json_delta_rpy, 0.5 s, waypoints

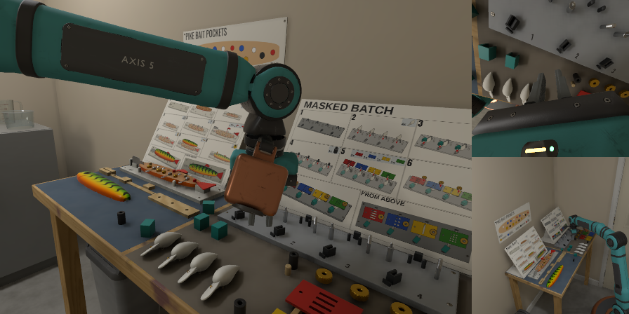R 182 -738 66, 1 0 -100, -21 -98 0, 21. Base. Camera -267 -637 300, 96 -11 -26, -11 -99 3

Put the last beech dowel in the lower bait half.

{"arm": {"position": {"x": -70.0, "y": -33.2, "z": -16.5}, "rotation": {"roll": -0.1, "pitch": 0.8, "yaw": -10.3}}, "base": {"forward": 0.0, "left": -0.2, "turn_left": 0.0}}
